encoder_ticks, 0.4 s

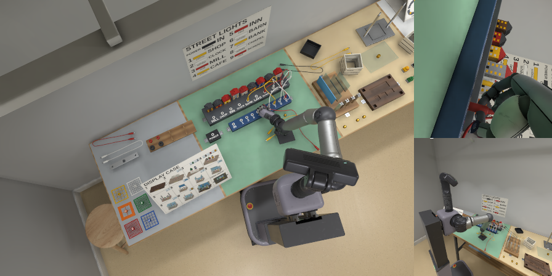R joints 92 15 28 93 -30 58 -82, 576 -27 40, 83 -15 -54, 34 90 26, 0, tips 11 29 91, 16 45 92, 6 38 53, -8 36 47. Torso joints 823. Base. Camera -15 272 1687, 28 3 -96, -20 -98 -9
3092,2223,2365,3103,1712,2710,1113,0,11,29,91,16,45,92,6,38,53,-8,36,47,823,0,0,2048

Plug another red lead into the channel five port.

3090,2223,2364,3101,1710,2710,1115,2,10,27,90,16,47,92,6,38,53,-8,36,47,824,0,0,2048
